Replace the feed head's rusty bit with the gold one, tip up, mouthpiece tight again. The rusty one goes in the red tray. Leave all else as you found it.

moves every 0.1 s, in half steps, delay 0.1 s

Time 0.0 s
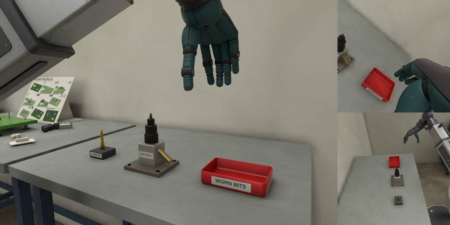C509 R514501355501600500551499586093t515490622i521603619m504605623r487605619l472601598e482464332

R500500502
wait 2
Re500498498
R500502502
Re498500500
Re498498500
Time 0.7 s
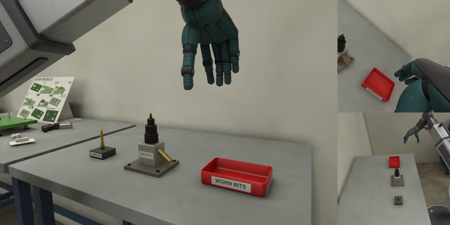C509 R514501355501600500551499586093t515490622i521603619m504605623r487605619l472601598e482464332

Re498496500
Re498496500
Re496494503
Re498494500
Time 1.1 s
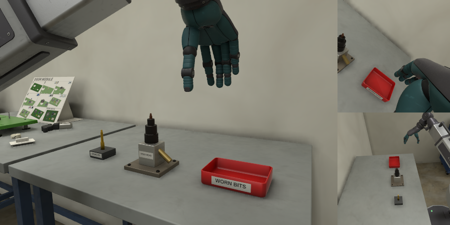C509 R514501355501600500551499586093t515490622i521603619m504605623r487605619l472601598e481463332

Re496494499
Re496494501
Re496494501
Re496494503
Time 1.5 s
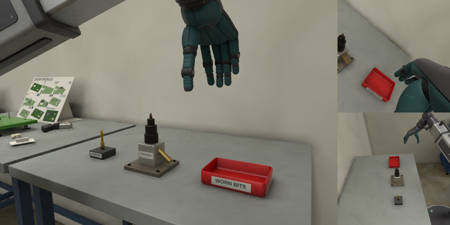C509 R515501355501600500551499586093t515490622i521603619m504605623r487605619l472601598e481462332

Re496494503
Re498494498
R498500502e496494501
Re496492501
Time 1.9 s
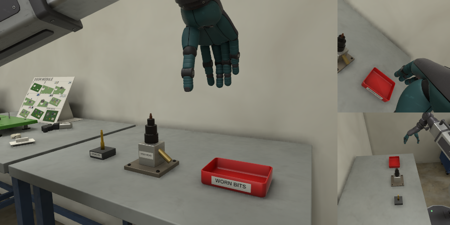C509 R515501355501600500551499586093t515490622i521603619m504605623r487605619l472601598e480460332

Re496492501
Re496492501
Re496492501
Re496492501
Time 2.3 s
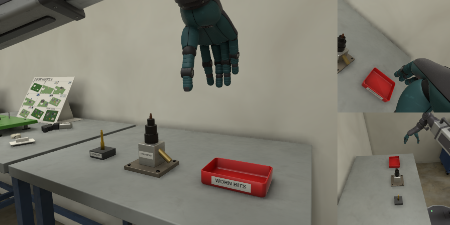C509 R514501355501600500552499586093t515490622i521603619m504605623r487605619l472601598e480459332

R501498504e498494500
Re498494500
R500498502
Re498496500
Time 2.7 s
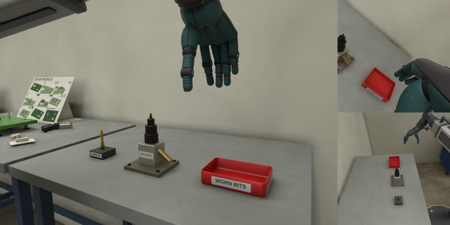C509 R514501355501600500552499586093t515490622i521603619m504605623r487605619l472601598e479458332

R500498502
hold
hold
hold
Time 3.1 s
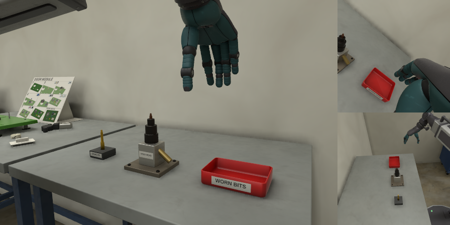C509 R514501355501600500552499586093t515490622i521603619m504605623r487605619l472601598e479458332

B498500500
B488498500
B474495500
B461492500
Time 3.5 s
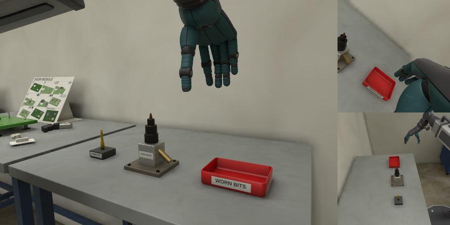C509 R513501353501600500552500586093t515490622i521603619m504605623r487605619l472601598e478458330

B452490500
B448490500
B449490500
B453491500
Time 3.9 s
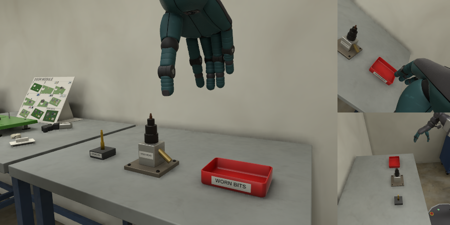C509 R506501331501600500552499586093t515490622i521603619m504605623r487605619l472601598e471458311

B463493500
B477495500
hold
hold
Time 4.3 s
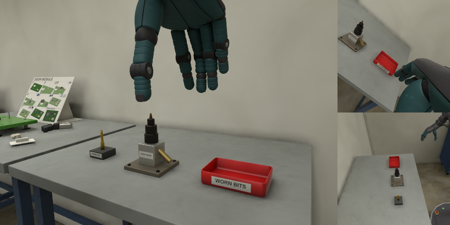C509 R501501318501600501552499586093t515490622i521603619m504605623r487605619l472601598e466458296

hold
hold
hold
hold
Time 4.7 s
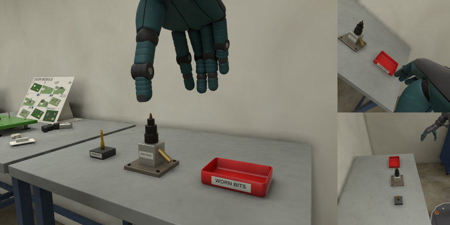C509 R501501318501600500552499586093t515490622i521603619m504605623r487605619l472601598e466458295

hold
hold
Rr500497501
Ri501500500m501500500r500478503l501490505
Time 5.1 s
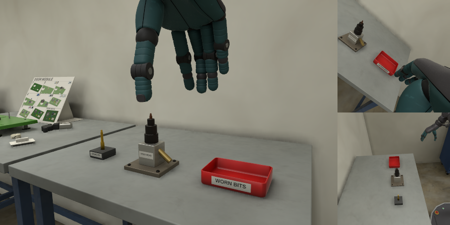C509 R501501318501600500552499586093t515490622i521603619m504605623r487605619l472601598e466458295

Ri502500500m502500500r501450493l503466506
Ri502500500r503435467l507442491
Rr503453460l508447472
Rr502478467l504468472
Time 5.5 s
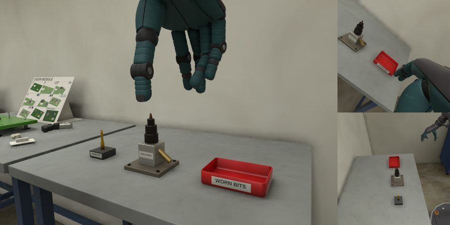C509 R501501318501600500552499586093t515490622i523603619m506605623r489542602l478554600e466458295

Rr501495489l504488479
Rr501499497
R501500508500504500500t500503500i500498501m500498500r501499497l502498494
R504502526500514500500t500506500i500495502m500494500
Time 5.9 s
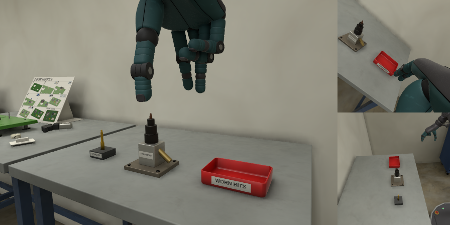C509 R501501318501600500552499585093t515490622i523603619m506605623r491532582l481533573e466458295

R509504549498526500500t500509500i500492502m500491500
R513506577498540500500t500510500i500491503m500489500
R518508600498554500500t500511500i500491502m500489500
R516510613500562498500t500510500i500493502m500495500
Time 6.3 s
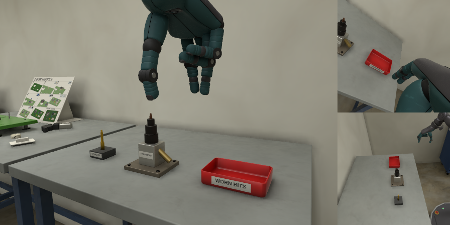C509 R503502331500600499571501570078t515501622i523594622m506594623r492531579l481532571e463458306

R511510620500568498500t500503500i500494501m500495500
R505510621500572498500t500501500m500496500
R497510624500574498500t500501500
R489512624499576496500t500502500
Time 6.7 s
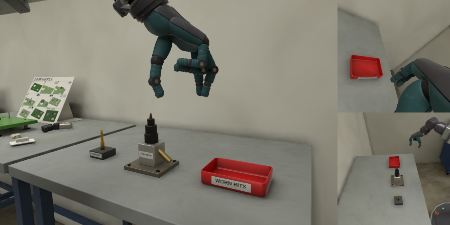C509 R505504357499600499597501524065t515507622i523587623m506587623r492531579l481532571e458460335

R483512621499578496500t500505500i500498500m500496500r500500498
R474512618500578498500t500499500i500502500m501500500r500500499
R466512618500578500500t500502500i500501500m500499500l501500500
R459512615500580500500t500499500i501500500m500501500
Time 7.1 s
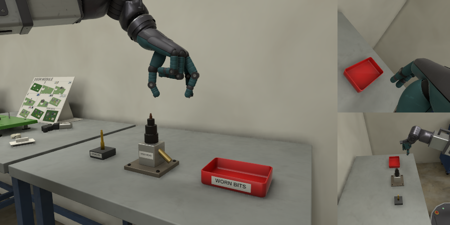C509 R500507383500600500594500465062t515509622i523587623m506585623r492531578l481532570e454462370

R454512608500578500500i500498500m500501500
R450514596500572500500i500499500
R453512581500562502500
R466508559500546502500
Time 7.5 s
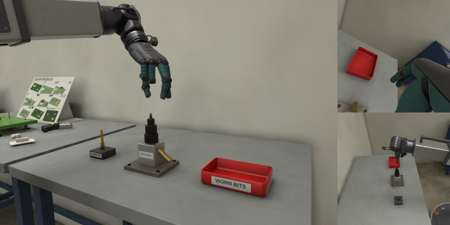C509 R489509405502600500560499420062t515509622i524586623m506586623r492531578l482532570e453464404

R480506534500528502500
R490504514501512504500
hold
R502500500500500502500
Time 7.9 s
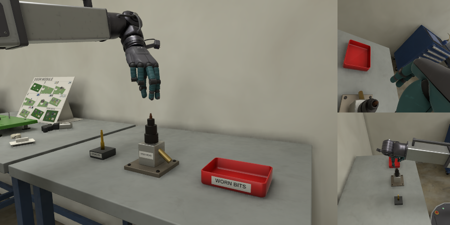C509 R485510412501600500544500410062t515509622i524586623m506586623r492531578l482532570e453465416

hold
R502506500500502502500t500503500i500499500m500498500
R502524500500510500500t500505500i500497500m500495500
R504546501500520500500i500497500
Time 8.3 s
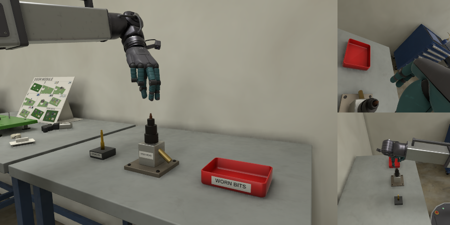C509 R485511412500600500543500410060t515510622i524585623m506585623r492531578l482532570e454465416

R504564501500530500500i500497500
R504578501500536500500i500500499m500498500
R504580499500536500500t500497500i500502500m500499500
R502572500500532502500t499500500i500499500m500498500
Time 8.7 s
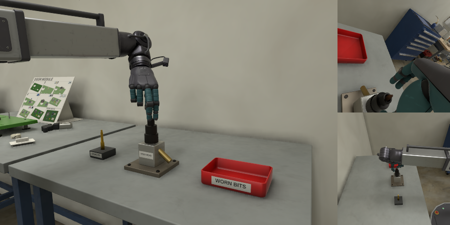C509 R486527412501600500520500402053t515514622i524583623m506581623r492531578l482532570e459476419

R500552500500522502500t500503500i500495500m500498500
R500538500500512500500t500508499i500494500m500496499r500500498l500500499
R502526500t500499500i500499500m500499500r500500499l500501500
R502520500t500501500i500499500m500497500r499500500
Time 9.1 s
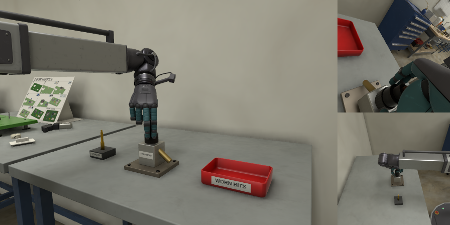C509 R486538412500600500506500400046t515518622i524579623m506578623r492531577l482532570e464487421

R500510500t500501500i500496500m500496500
Rt500503500i500495500m500495500
Rt500503500i500495500m500495500l501500501
Rt500503500i500495500m500495500
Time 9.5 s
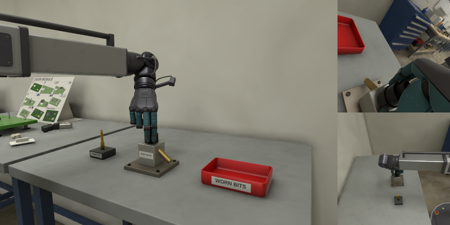C509 R486540412500600500506500400041t515518622i524575623m506573623r491531578l481533570e464490421

R502500502t500504500i500495500m500495500
Rt500504500i500495500m500495500
Rt500501500i500499500m500499500
Rt501513497i499494499m500493498r501499497l501500498
Rt502524492i499488497m500488495r501499496l501499496
Rt503530489i498484496m499484493r500499496l502499496
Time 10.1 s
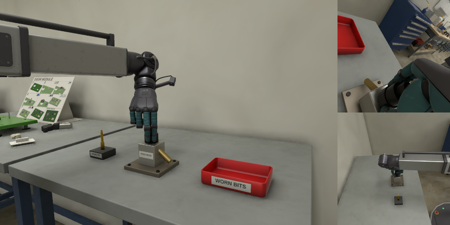C509 R486540412500600500506500400033t515522622i524570623m506570623r491531577l482532569e464490421

R502500500500498500500t503528490m499485494r500499496l502499496
R502500500500488500500t503529490i498484496m499484494r500499496l502500496
R500500500500472500500r500499496l501499496
R500500500500454500500t503528490r500499496l501499496
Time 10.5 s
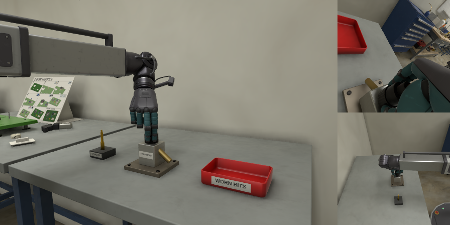C509 R486540412500600500513500401032t516523622i523570623m505568623r492530573l483531564e463490420

R502500502500436500500t501528490r500499496l501499496
R502500502500412500500t497528490m501487495r500499496
R502500502500392500500t494527490i498483496r500499496l500500498
R502500502500386500500t493527490r500500496
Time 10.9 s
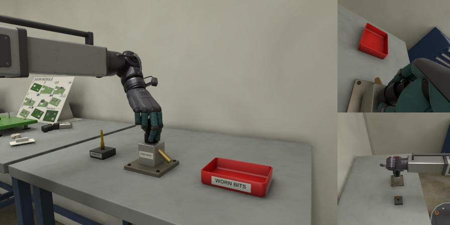C509 R486540412500600500564500423030t521523622i524570623m504567622r492528568l484530559e452489413

R500500502500386500500
R500500500502386500500m501485494r500500497l500501499
R500500498502388502500
R498500498502390502500
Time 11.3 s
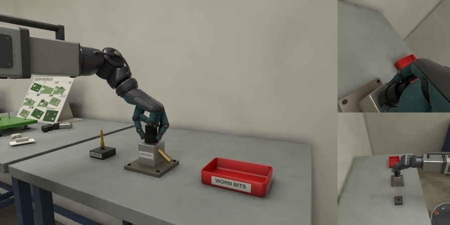C509 R486540412500600499600500500031t515524622i524570623m505570623r492528565l483531557e442489393

R500500498502392502500t500526491i497484497m500483494r500501498
R499502496502396502500
R499502496502398502500
R500502498501394504500
